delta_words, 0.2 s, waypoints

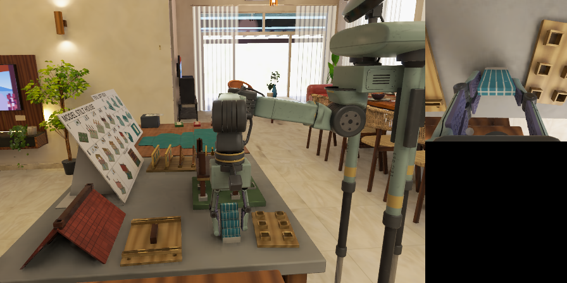R 34 348 630, 0 100 0, 100 0 9, 51. Base. Camera 384, 0 24 97, 100 2 0

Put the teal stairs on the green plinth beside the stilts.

R up 1 tipaway 0 close 21 B499500500
